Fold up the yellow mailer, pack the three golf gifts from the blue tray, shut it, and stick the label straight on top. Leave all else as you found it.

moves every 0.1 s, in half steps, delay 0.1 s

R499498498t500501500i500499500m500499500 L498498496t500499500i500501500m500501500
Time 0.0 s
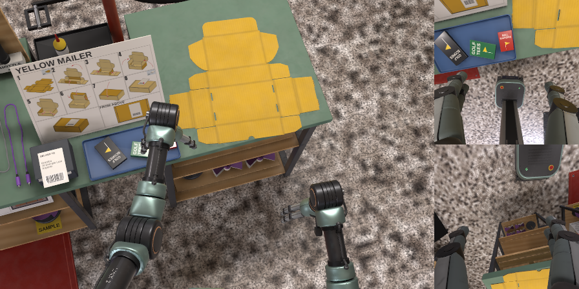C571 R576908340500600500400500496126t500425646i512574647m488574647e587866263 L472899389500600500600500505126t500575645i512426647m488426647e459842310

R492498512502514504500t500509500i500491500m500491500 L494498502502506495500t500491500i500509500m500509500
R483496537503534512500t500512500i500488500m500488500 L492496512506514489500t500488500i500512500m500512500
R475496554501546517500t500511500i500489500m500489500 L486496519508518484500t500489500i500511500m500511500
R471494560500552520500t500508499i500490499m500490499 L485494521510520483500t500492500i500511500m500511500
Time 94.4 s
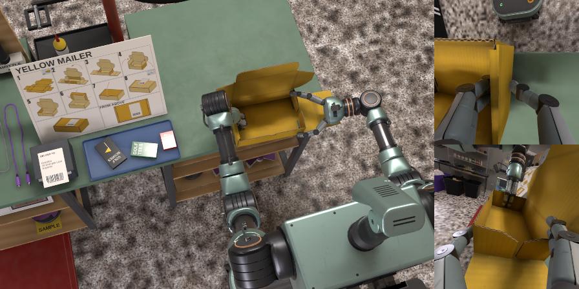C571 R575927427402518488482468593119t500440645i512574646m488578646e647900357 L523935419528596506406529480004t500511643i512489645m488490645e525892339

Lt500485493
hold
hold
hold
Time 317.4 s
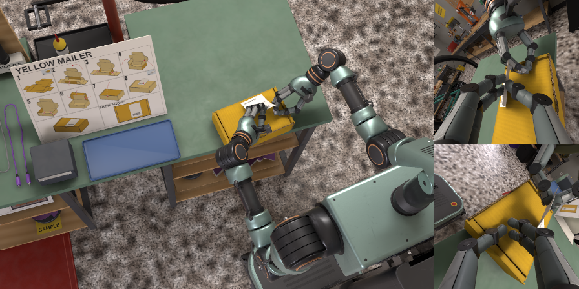C571 R559921428439566456421446529000t500492643i512510647m488510646e631885384 L543907421544546578541567438000t500505645i512493646m488494647e549896306

R502494499499504498500 L498500505
R506474498499506498500
R509462505t500472504 L501494497500502500500
R507464517t500484501 L501494493500504500500
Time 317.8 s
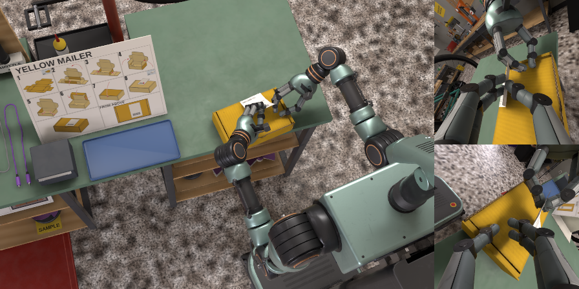C571 R559916429438566457421447531023t500469651i512510647m488510646e631885384 L542907423544546577541566437000t500505645i512493646m488494647e549896306

R499466529t500498500 L499496492500506500500
R489474535t500523497 L499502492500506500500
R484484535t500528495 L501510491
R484490528t500523495 L504518488
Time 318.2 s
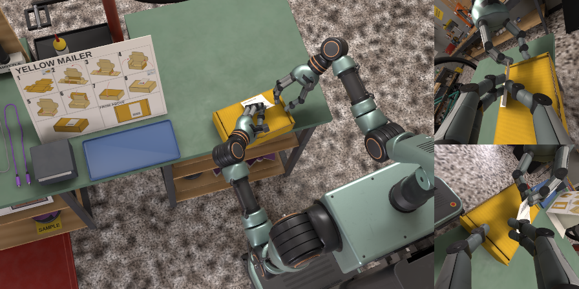C571 R558910435438566457421447531021t500471650i512510647m488510646e630881391 L542907421547546576538566436000t500505645i512493646m488494647e546896305

R487496521t500512496 L507524486
R493500509 L507524486
R497500503 L508524488
Rt500501500 L504522490
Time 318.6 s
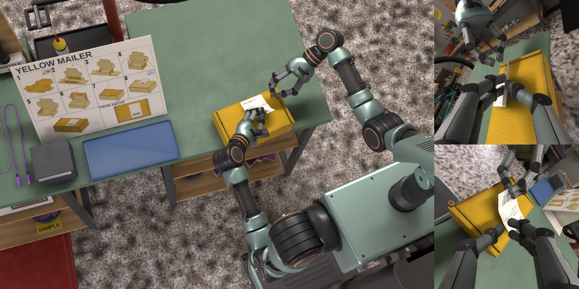C571 R556910439438566457421447531004t500488645i512510647m488510646e628878394 L543912419547546576538566436000t500505645i512493646m488494647e548896302

L503522492t500482490i500517491m500519490
L502518495
L503512497
hold
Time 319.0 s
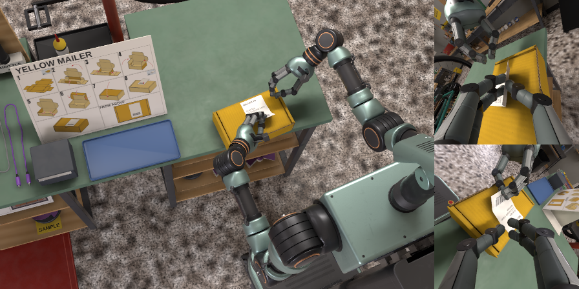C571 R556910440438566457421447531004t500489645i512510647m488510646e628878394 L544916418547546576539566436000t500505645i512493646m488494647e548896301

hold
hold
hold
hold
L503496497
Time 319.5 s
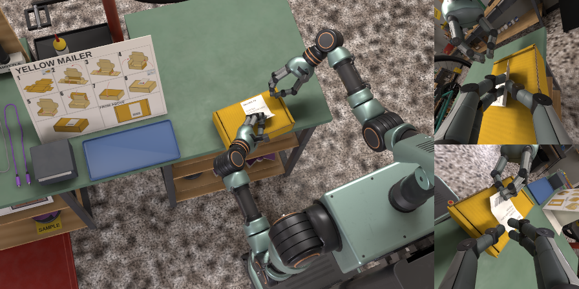C571 R556910440438566457421447531004t500489645i512510647m488510646e628878394 L544916418547546576539566436000t500505645i512493646m488494647e548896301

L504494494
L505496491
hold
L503498497
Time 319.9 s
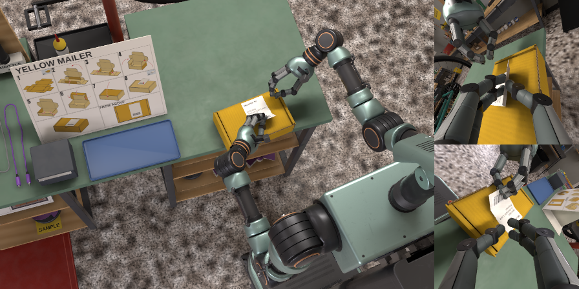C571 R556910440438566457421447531004t500489645i512510647m488510646e628878394 L544916417547546576538566436000t500505645i512493646m488494647e549896300

hold
hold
R497502488500498500500 L501504497
R489504479500494500500 L503508497
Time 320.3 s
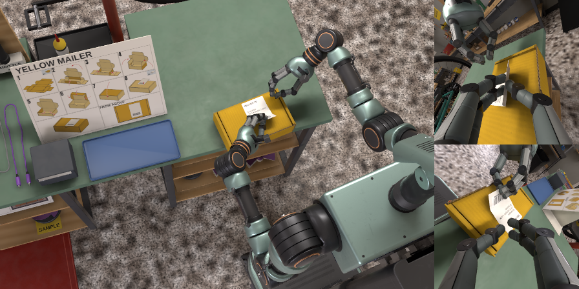C571 R555910439438566457421447531004t500489645i512510647m488510646e628879394 L544916417547546575538566436000t500505645i512493646m488494647e549896300

R477510471500490500500 L503510497
R470516469500488500500 L501510497
R469522472500488500500 L501510497
R474522479500490500500 L501508497
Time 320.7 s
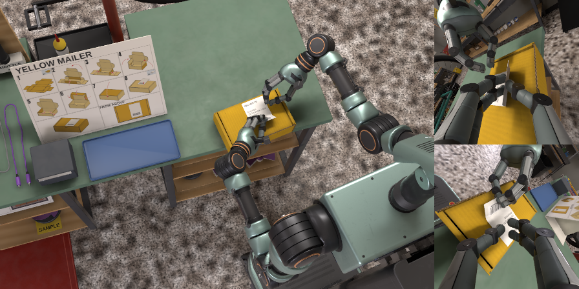C571 R549914433442566452419447525004t500489645i512510647m488510646e623877392 L545918416547546575538566436000t500505645i512493646m488494647e549896299

R480522484500492500500 L501504497
R487524490
R493522494500498500500
R497520497
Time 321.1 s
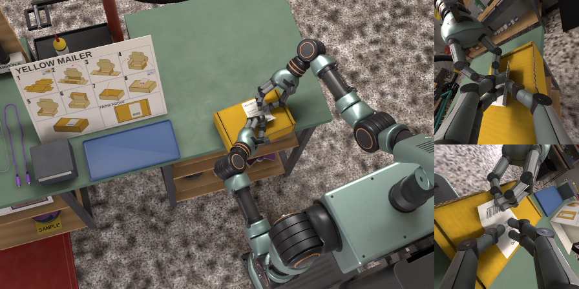C571 R546919431444566449418447522004t500489645i512510647m488510646e621875393 L545919416547546576538567436000t500505645i512493645m488494647e549896299

R500518500
R502522499
R502526499t500495502
R502528499t500492503 Li500516492m500520489
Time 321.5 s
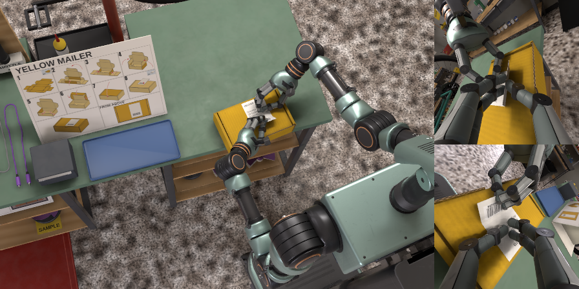C571 R546921431444565449419446521000t500495642i512510647m488511646e621874394 L545919416547546576538567436000t500505645i512493645m488494647e549896299

R500530500t500491504m500499501
R500532500t500489505
Rt500487506
Rt500486506m500498501
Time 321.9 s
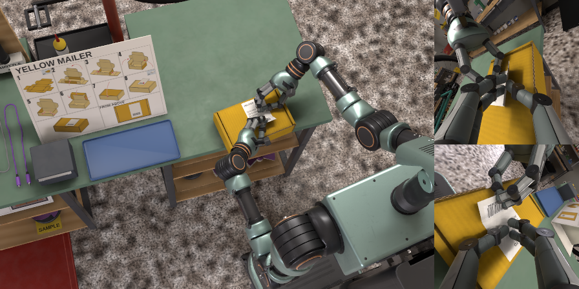C571 R546921431443565450419445521000t500495642i512510647m488511646e621874394 L545919416546546576538567436000t500505645i512494645m488494647e549896300

Rt500484507
Rt500483507m500498501
Rt500482507
Rt500480507m500498501
Rt500479508m500498501 Lt500499500i500495500m500501498
Rt500478508 Lt500499500i500493499m500493499
Rt500477508m500498501 Lt500499500i500493499
Rt500476508 Li500493499m500493499
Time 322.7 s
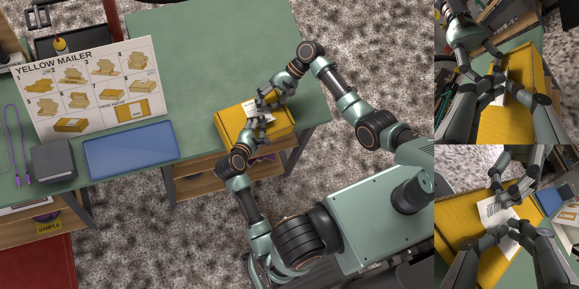C571 R546921431443565450419445521000t500494643i512510647m488510647e621874394 L545919416546546576538567436000t500505645i512489644m488489646e549896300

Rt500475508 Lt500500499i500491501m500491501
Rt500474508 Li500493501m500492501
Rt500473508 Li500496501m500495501
Rt500472508m500499500 Lt500499500m500498501
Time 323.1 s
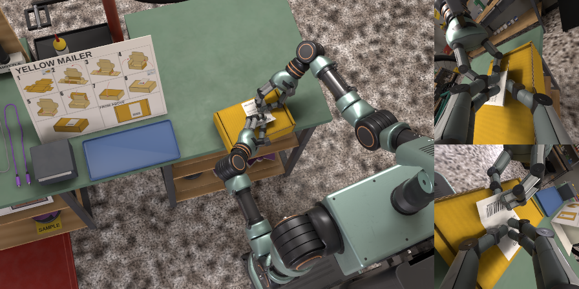C571 R546920431443565450419445521000t500494644i512510647m488509647e621874395 L545919416547546576538567436009t500506645i512481645m488480647e549896300

Rt500471508m500500499 Lm500500501
Rt500470508m500501500
hold
Rt500469508
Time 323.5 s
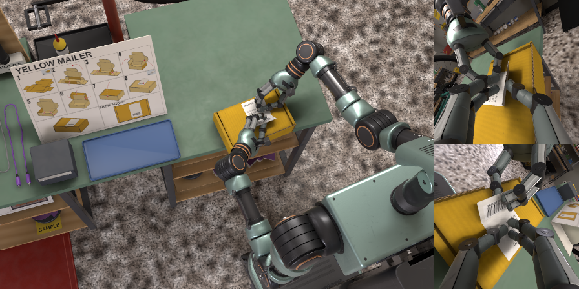C571 R546920431443565449419446521000t500494643i512510647m488509647e621874395 L545919416547546576538567436008t500506646i512480645m488480648e549896300

Rt500468508
hold
Rt500467508 L498500501
L499500498
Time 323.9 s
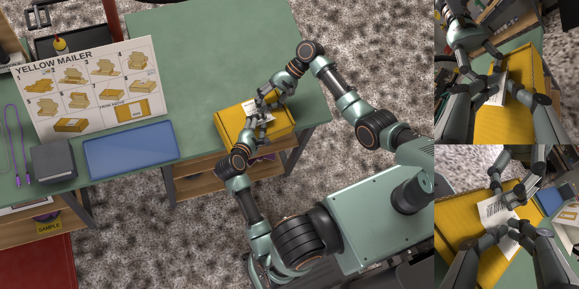C571 R546920431444565449419446521000t500494643i512510647m488510647e621874395 L545919416547546576538567436009t500506646i512480645m488480648e549896299

Rt500466507 L501500497
Rt500466507 L501500497t500499499
Rt500465507 L502498495
L502498495
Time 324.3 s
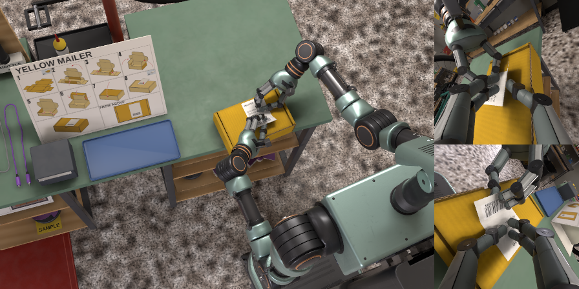C571 R545920431444565449419446521000t500492643i512510647m488510647e621874395 L545919415546546576538567436010t500507646i512480645m488480648e550896298

hold
Rt500466508
hold
hold
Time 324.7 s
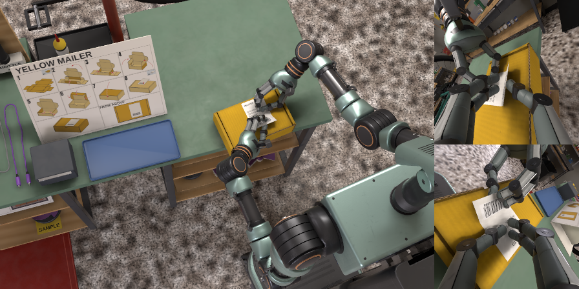C571 R545920431444565449419446521001t500492643i512510647m488510647e621874395 L546919414547546576538567436009t500507646i512480645m488480648e550896298

L500498496
L502498490
Rt500465508 L504498490
L505496487
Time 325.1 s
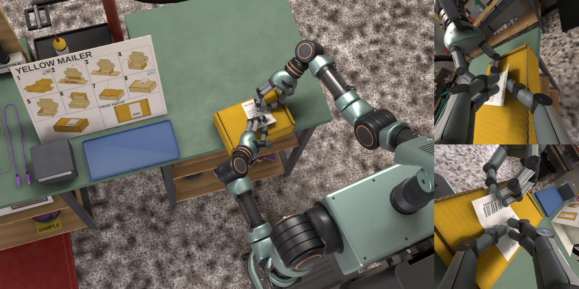C571 R545920431444565449419446521001t500492643i512510647m488510647e621874395 L546919413546546576538567436009t500507646i512480645m488480648e551896297

L505496485
L506494484
L508494482
L504496483
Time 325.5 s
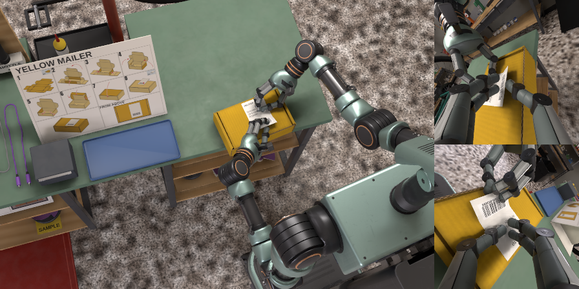C571 R545920431443565450419446521001t500492643i512510647m488510647e621873395 L548918410547546576538567436008t500506645i512480645m488480648e552895294

L500502496i500499501m500499499
L499502503
Rt500466508 Li500499501
hold
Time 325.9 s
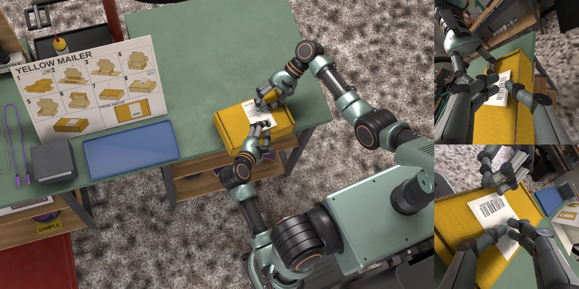C571 R545920431443565450419446521001t500492643i512510647m488510647e621873395 L548918409547546576538567436009t500505645i512479646m488479647e552895293

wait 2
L496504506
L495506509
Rt500467508
L496502506
L498502505500500500500
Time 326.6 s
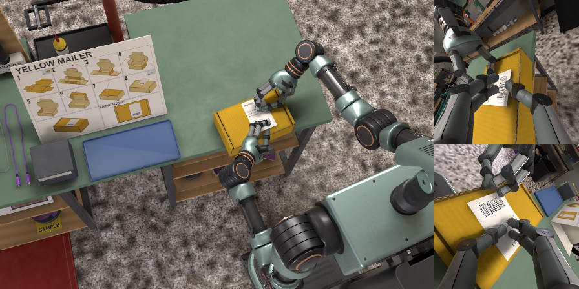C571 R545920431443565450419446521001t500492643i512510647m488510647e621873395 L548918410547546576538567436009t500505645i512479647m488479647e552895293

hold
L497502503t500502500m500502499
R505526496 L500498511494502502500t500506501i500505500m500506500
R503506497501504497500 L505490522487506505500
R497494499499506498500t500468508 L508486534482510508500i500505500m500505500
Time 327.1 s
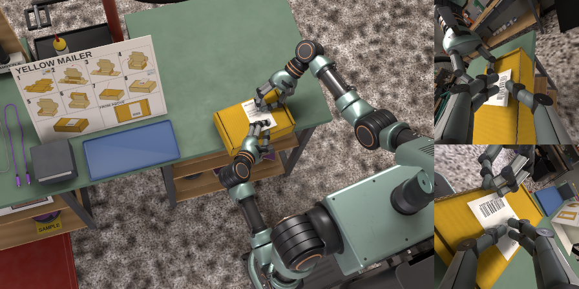C571 R545920431443566450419446521003t500490644i512510647m488510647e621874394 L548918411547548574537566434010t500509645i512481647m488482647e553896297

R492486501499508498500 L513490536478512509500i500505500m500506500
R484492502499508498500t500477504 L514494533478510509500i500505500m500505500
R475502502499510498500t500484502 L513498527478510509500i500505500
R475514502500510500500t500492501 L510506518485506506500t500498499i500501499m500502499
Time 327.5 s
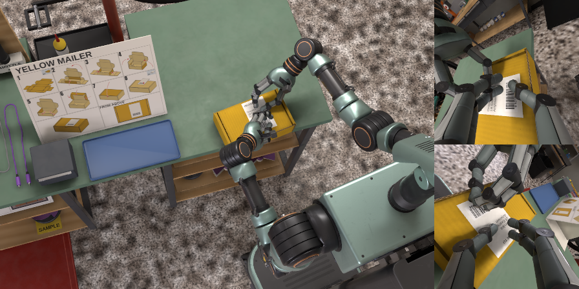C571 R542916433441566453420447526021t500472650i512510647m488510647e619873394 L550917418549561562528557423006t500511646i512487647m488489647e555896312

R480528500500508500500t500499500 L506518510493502503500t500500499i500502500m500501500
R488536498t500503500 L502526504
R495540498t500502500 L498524501t500501500
R497540499t500500501 L496522502i500501500
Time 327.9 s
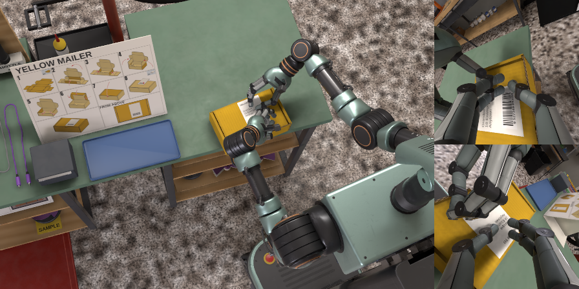C571 R539918433440566455420447529010t500482647i512510647m488510647e618872395 L552920420548565558525554419003t500509644i512489647m488490647e557895315

R497538499t500496502 L498522501t500503502
R503534503t500492504 L490520498t500506504
R510528509 L480520493t500508504
R516526513m500500499 L468520490t500510504m500502499
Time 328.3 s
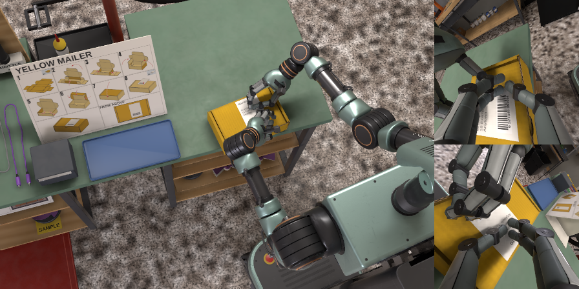C571 R539921433439565455421446529000t500495643i512510647m488510647e619872395 L551921419549564559525554420000t500505643i512490647m488488647e555895314

R524524516t500485506m500499499 L460518487t500512505
R529524518t500483506 L459518485t500513505m500504498
R530522515t500481506 L461518484496500502500t500515506m500505498
R526522511t500480506m500496498 L470518486t500516506
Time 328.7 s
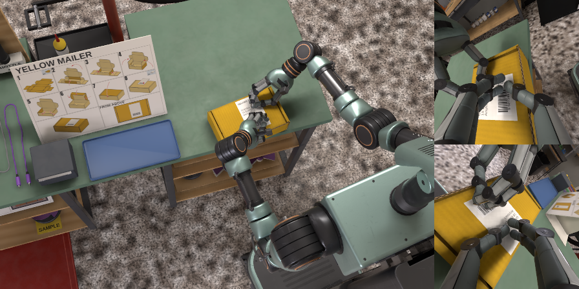C571 R542921435438565455422445529000t500497643i512510647m488513647e621873396 L544921417549564559525555420000t500504643i512490647m488488647e547896311

R520522507t500478506m500495498 L481518491t500518506m500505499
R515510505t500477507 L490508498t500519507m500505499
R515490505t500476507m500495498 L492492501t500520507
R519470505t500477507m500498500 L495480509t500520506m500502499
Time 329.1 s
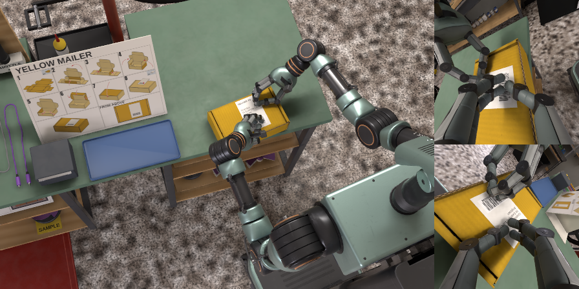C571 R544920436438565456421446529000t500492644i512510647m488509646e622874395 L542921416549564559525554420000t500507644i512490647m488492646e544896310

R527458508t500481505m500501501 L501474519t500518504m500498500
R540448512500502500500t500491502 L511478530t500512503
R554440514500504500500t500509498 L514488540t500503501m500498501
R563440515500504500500t500515496 L513502536t500489498
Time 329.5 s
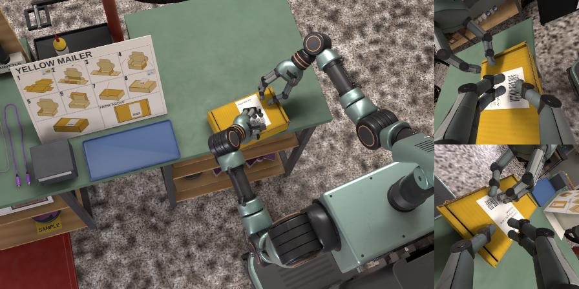C571 R550911439439566457421447530020t500472650i512510647m488509646e626877395 L542916421549565558525553419018t500526650i512490647m488491646e546895317

R564444514500504500500t500514496 L508516525t500486496
R557454513t500508498 L503524512
R550462510t500504499 L501528502t500494498
R536472504 L498528496
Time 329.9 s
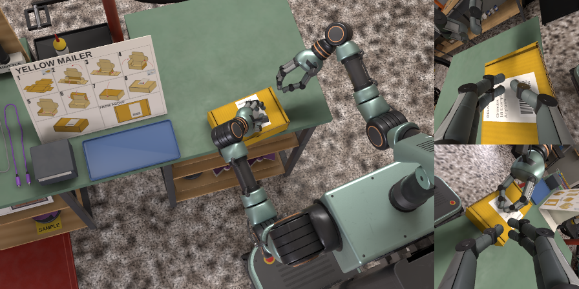C571 R563900442438566458422447532005t500488646i512510647m488509647e634879396 L543920426549565558525554419003t500510645i512490647m488490647e547895320

R522484502 L498530496
R512494502 L497528499t500506503
R501498502 Lt500508503
Lt500510504
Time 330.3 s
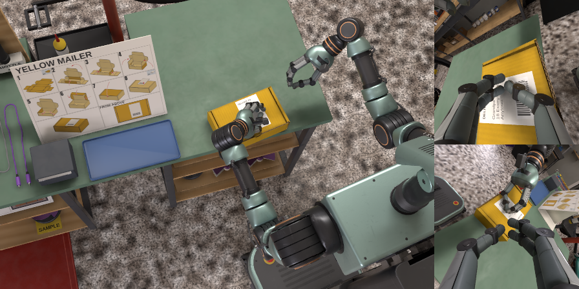C571 R568897442438566458422446532004t500489646i512510647m488509647e636879397 L544921426549564559525555420000t500504643i512490647m488489646e547895320

Lt500511504
Lt500513505
Lt500514506
Lt500515506
Lt500516506
R497502503 Lt500518507m500502501
R496504506 Lt500519507
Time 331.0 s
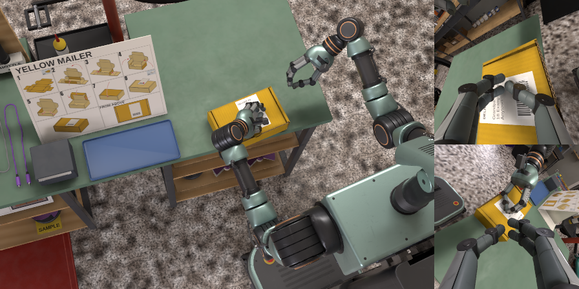C571 R568897442438566458422447532004t500489646i512510647m488509647e636879397 L544921426549564559525555420000t500505643i512490647m488490646e547895320

R495504509 Lt500520507
R496502506 Lt500521507
Lt500522507
Lt500522507
Lt500523507m500499500
L497522499t500524507
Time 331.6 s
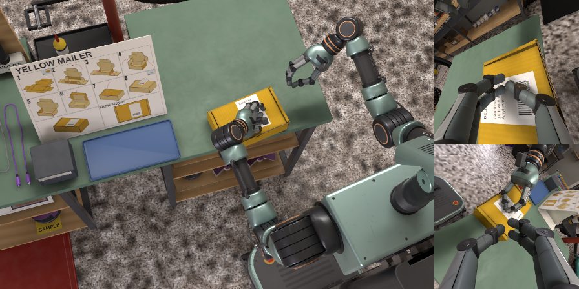C571 R567897443438566458422447532004t500489646i512510647m488509647e635879398 L543921426549564559525555420000t500507643i512490647m488491647e547895320

L499506498t500525508
L497494493t500526508
L498486479496498502500
L498492468t500519505
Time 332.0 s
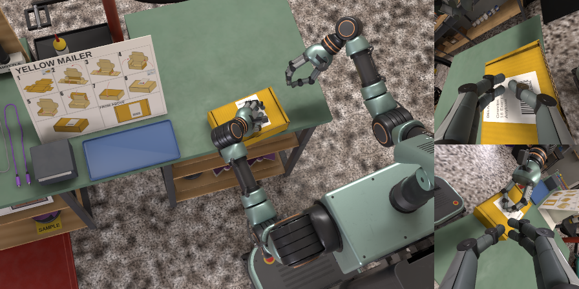C571 R567898444438566458422447532004t500489646i512510647m488509647e635879398 L543919427549565559525554420008t500515647i512490647m488490647e547895320

L497504467498498501500t500513503
L495518474t500508501
L495530483t500505500
L494536492t500504500
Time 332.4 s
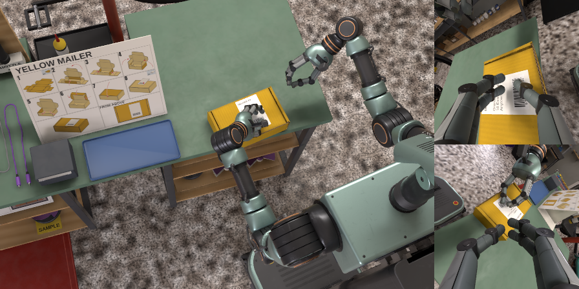C571 R567897443438566458422447532004t500489646i512510647m488509647e635879398 L542918422548565560526554420011t500518648i512490647m488490647e546895315

L493538494t500506501
L492536497t500508503
L492532497t500510504
Lt500514506
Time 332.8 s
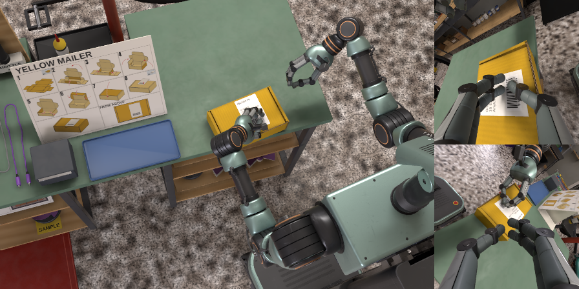C571 R567897443438566458422447532004t500489646i512510647m488509647e635879398 L542921421548564560526554420000t500507643i512490647m488490647e546895315

hold
Lt500516507
hold
Lt500517507
L494516500t500518507
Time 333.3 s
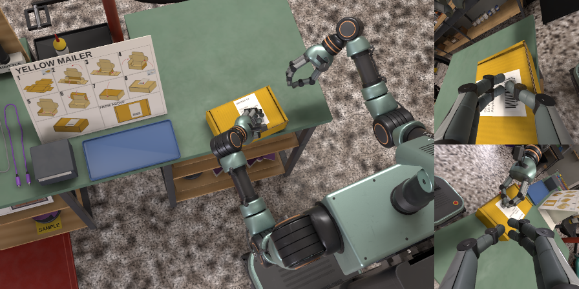C571 R568897443438566458422447532004t500489646i512510647m488509647e635879398 L542921421548564560526554420000t500506643i512490647m488490647e546895315

L494502500t500519507
L496486495t500519506
L497474482498500501500t500517505
L498470468506498500500
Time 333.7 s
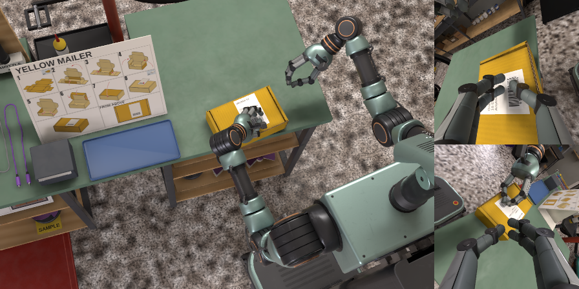C571 R567898444438566458422447532004t500489646i512510647m488509647e635879398 L541918420548565559526553420013t500520649i512490647m488490647e545896314

L497478458519492499500t500505501
L498488453529488497500t500491497
L498496453532488498500t500487496
L497498456532488498500t500488496
